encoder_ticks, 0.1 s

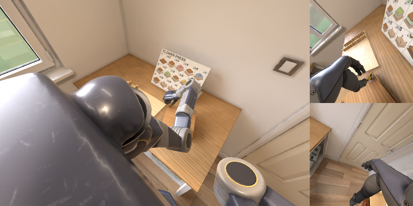R joints -46 68 80 127 -41 -98 -67, 420 -257 1135, 0 0 -100, 100 0 0, 96, tips 15 -12 123, 21 106 124, 4 106 125, -13 107 122, -28 104 102. L joints 1 40 42 57 -63 -86 86, 461 488 915, -1 0 -100, 49 -87 -1, 16, tips 15 -31 124, 24 -62 125, 6 -62 125, -9 -40 65, -21 -39 59. Torso joints 729. Base. Head 58 50. Camera 75 66 1586, 34 54 -77, 85 -53 0
1520,2821,2963,3491,1582,930,1286,96,15,-12,123,21,106,124,4,106,125,-13,107,122,-28,104,102,2061,2505,2527,2693,1333,1073,3028,16,15,-31,124,24,-62,125,6,-62,125,-9,-40,65,-21,-39,59,729,0,0,2048,2706,2617

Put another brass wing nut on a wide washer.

1520,2821,2963,3490,1582,931,1287,96,15,-12,123,21,106,124,4,106,125,-13,107,122,-28,104,102,2058,2510,2524,2713,1333,1057,3010,16,15,-31,124,24,-62,125,6,-62,125,-9,-40,66,-21,-39,59,729,0,0,2048,2706,2617
